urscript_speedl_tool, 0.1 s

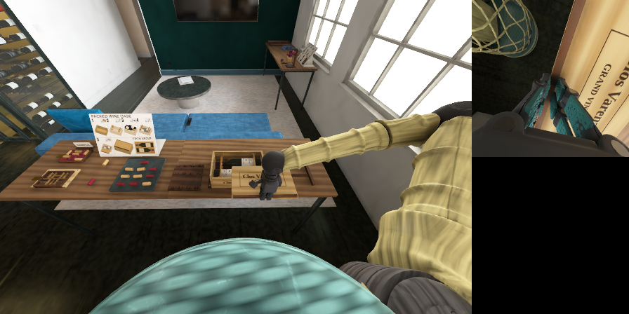R 136 653 366, 1 100 1, -1 -1 100, 12. Base. Head -10 47. Camera 843, 0 73 68, 100 0 0

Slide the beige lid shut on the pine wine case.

speedl(in_tool([0.211, -0.121, 0.046, 0.00, 0.00, 0.00]), a=5)
rq_move(255)
set_base([0.000, 0.000, 0.00])
set_head([0.00, 0.00])
